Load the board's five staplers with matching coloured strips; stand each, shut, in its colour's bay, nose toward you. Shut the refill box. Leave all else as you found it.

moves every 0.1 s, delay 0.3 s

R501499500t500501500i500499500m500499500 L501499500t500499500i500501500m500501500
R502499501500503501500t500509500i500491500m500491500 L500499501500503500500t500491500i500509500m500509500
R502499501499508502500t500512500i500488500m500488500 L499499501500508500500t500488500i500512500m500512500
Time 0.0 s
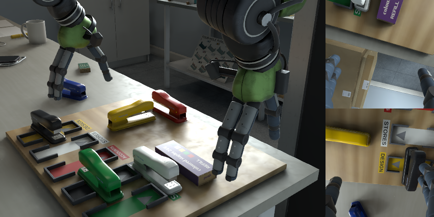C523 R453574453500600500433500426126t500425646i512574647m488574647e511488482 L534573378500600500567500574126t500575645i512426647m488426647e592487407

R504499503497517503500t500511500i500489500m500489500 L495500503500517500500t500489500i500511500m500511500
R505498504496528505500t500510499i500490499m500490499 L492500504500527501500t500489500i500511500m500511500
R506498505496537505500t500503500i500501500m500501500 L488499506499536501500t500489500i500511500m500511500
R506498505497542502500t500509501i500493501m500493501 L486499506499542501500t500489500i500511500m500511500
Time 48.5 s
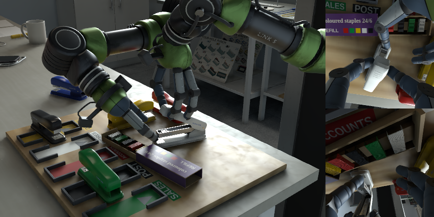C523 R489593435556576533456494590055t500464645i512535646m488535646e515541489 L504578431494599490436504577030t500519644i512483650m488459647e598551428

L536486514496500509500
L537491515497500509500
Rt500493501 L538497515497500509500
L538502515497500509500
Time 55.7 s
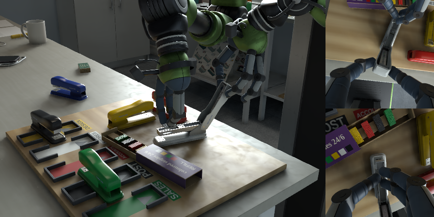C523 R503585430494598516463482591000t500493645i512507646m488507646e542551508 L535573444466591478437495577032t500521643i512486649m488459647e645546421

R501503501
hold
R501501499
hold
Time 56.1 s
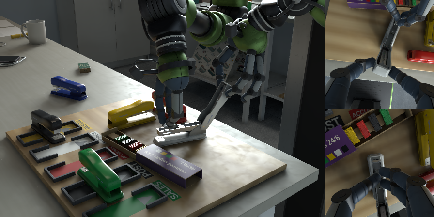C523 R502586432494599515465484592000t500493645i512507646m488507646e543551510 L535573444466591478437495577032t500521643i512486649m488459647e645546421

R501501499
R501502500
hold
hold
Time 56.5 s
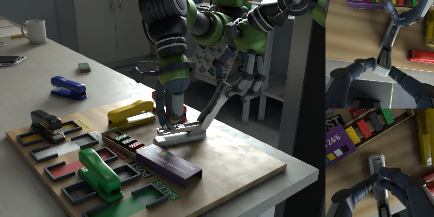C523 R503586431494599515465484592000t500493645i512507646m488507646e543551510 L535573444466591478437495577032t500521643i512486649m488459647e645546421

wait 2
Rt500507497i500495498m500495498
Rt500502499i500499499m500499499
Rt500497500i500502500m500502500
Rt500495500i500504500m500504500
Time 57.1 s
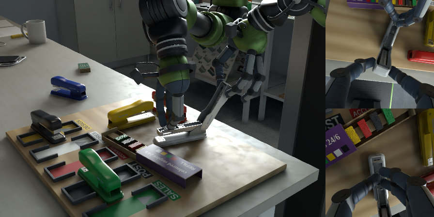C523 R503587431494599515465484592000t500493645i512507646m488507646e543551510 L535573444466591478436495577031t500521643i512486649m488459647e645546421

Rt500494500
Rt500497500
hold
hold
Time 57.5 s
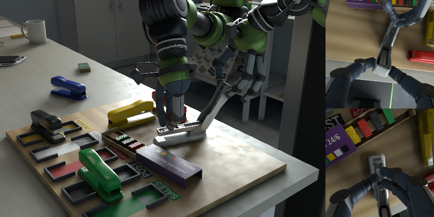C523 R503587431494599515465484592002t500490645i512509646m488509646e543551510 L535573444466591478436495577031t500521643i512486649m488459647e645546421

R500496501
R500490501
R500484501
R501481500
R501484500
hold
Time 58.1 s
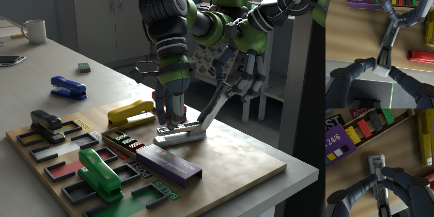C523 R503586431494599515465484592006t500488645i512511647m488511647e543551510 L535573444466591478436495577031t500521643i512486649m488459647e645546421

R500495501
hold
hold
hold
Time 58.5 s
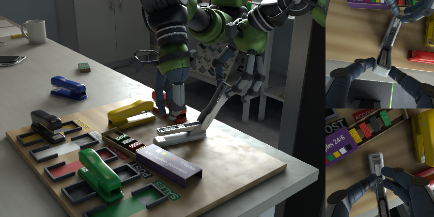C523 R503581431494599515465484592006t500488645i512511647m488511647e542551509 L535573444466591478436495577031t500521643i512486649m488459647e645546421

R500495503500502500500t500495500i500505500m500505500 L495496499501501499500
R498491508499505500500t500487500i500513500m500513500 L488492497501501496500
R492489522498512499500t500480500i500520500m500520500 L478488493502501494500
R486491538496519499500 L470486491503500491500
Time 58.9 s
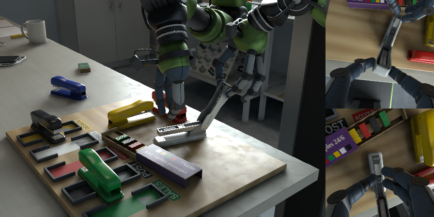C523 R503580431494599515465484592006t500488645i512511647m488511647e542551508 L535573444466591478437495577031t500521643i512486649m488459647e645546421

R480495553495526499500m500510500 L464489489503500490500
R477497561494530499500 L461493488504500490500
R475497566494533500500 L461499487504500490500
R476497566494534501500 L462504486504500490500
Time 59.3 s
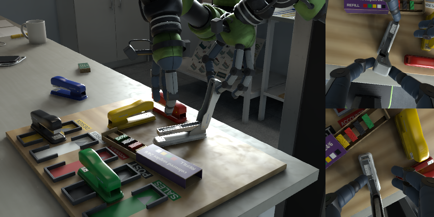C523 R500578437496599513475486596040t500471645i512527647m488527647e544552512 L529570442471594481437496577032t500521643i512485649m488459647e636549426

R478497562494532502500 L464510486504500490500
R481498555495528502500 L466516486504500491500
R485499543496522502500 L469522487504500491500
R489499531498516502500 L472526489504500491500
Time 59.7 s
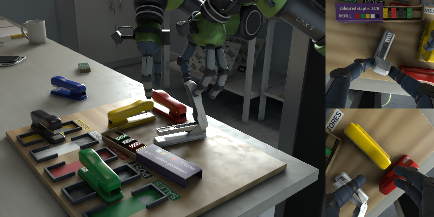C523 R492577457501600506511494599047t500467645i512532647m488531647e554552523 L516570438483597485436501577031t500521643i512485649m488459647e615552429

R494499518 L478526491503500492500
R498499508500504501500 L484524493503500493500
L490519496502500495500
L494515497502500496500
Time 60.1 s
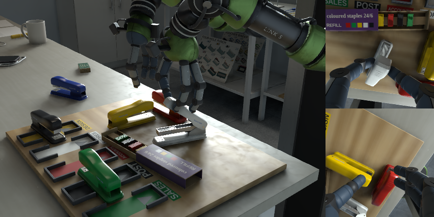C523 R486576474501600500539500592047t500467645i512532647m488531647e564550527 L505578433495599490437505577031t500520643i512484649m488459647e601551429

L496513498501500497500
L497513498501500497500
L497512499501500498500
L498511499501500498500
